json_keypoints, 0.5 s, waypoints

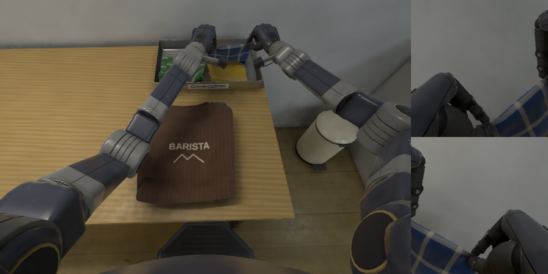R 783 -166 936, 62 33 -72, 70 19 69, 0, tips 15 37 125, 17 51 126, 7 45 63, -10 43 56, -22 41 51. L 779 -33 936, 62 -29 -73, -72 15 -68, 1, tips 16 -28 124, 18 -43 123, 6 -45 63, -10 -43 56, -22 -42 51. Base. Head 0 60. Camera 102 -1 1419, 49 0 -87, 0 -100 0
{"right": {"points": [708.9, -204.8, 1022.4, 775.9, -167.6, 929.5, 789.9, -163.7, 943.3], "thumb": [15.1, 36.6, 125.2], "index": [16.8, 51.2, 125.6], "middle": [6.6, 44.8, 63.1], "ring": [-10.4, 42.8, 56.5], "little": [-21.6, 41.4, 51.2]}, "left": {"points": [703.8, 1.7, 1023.5, 771.3, -31.4, 929.5, 786.1, -34.5, 943.4], "thumb": [16.0, -28.4, 123.9], "index": [18.1, -43.2, 122.9], "middle": [6.5, -44.7, 62.9], "ring": [-9.8, -42.8, 55.7], "little": [-21.9, -42.1, 50.8]}, "base": [0.0, 0.0, 0.000], "head": [0.000, 1.050]}

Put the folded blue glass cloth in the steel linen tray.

{"right": {"points": [682.6, -203.1, 1005.4, 731.6, -166.5, 901.7, 747.8, -162.5, 912.7], "thumb": [15.9, 47.3, 121.3], "index": [18.7, 39.9, 121.4], "middle": [6.6, 44.9, 63.1], "ring": [-10.2, 42.4, 56.6], "little": [-21.2, 41.4, 51.1]}, "left": {"points": [678.0, 3.1, 1006.2, 727.4, -30.5, 901.7, 744.0, -33.5, 912.4], "thumb": [16.7, -45.1, 119.0], "index": [20.4, -29.9, 116.8], "middle": [6.5, -44.3, 63.2], "ring": [-10.0, -42.3, 56.1], "little": [-21.5, -42.0, 51.1]}, "base": [0.2, 0.0, 0.000], "head": [-0.001, 1.051]}
